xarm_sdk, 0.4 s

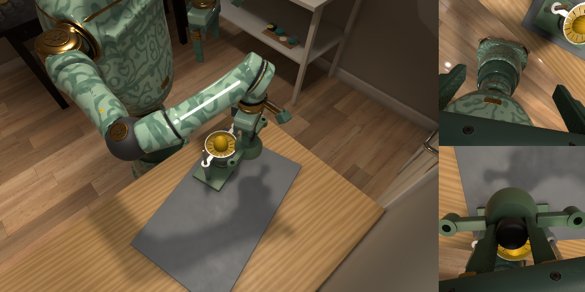R 534 -211 236, 1 -1 -100, -6 -100 1, 35. L 349 -20 349, 0 0 -100, 0 -100 0, 110. Base. Camera 633 -632 826, -23 51 -83, 94 34 -5
right.set_servo_cartesian([534.2, -211.5, 235.5, 179.5, -0.4, -3.6])
right.set_gripper_position(270)
left.set_servo_cartesian([348.6, -19.9, 349.3, -180.0, 0.1, 0.0])
left.set_gripper_position(850)
base.move(0.0, 0.0, 0.0)

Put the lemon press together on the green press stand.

right.set_servo_cartesian([457.4, -193.9, 254.6, 179.5, 0.2, -3.6])
right.set_gripper_position(200)
left.set_servo_cartesian([348.3, -19.9, 349.4, -180.0, 0.0, 0.0])
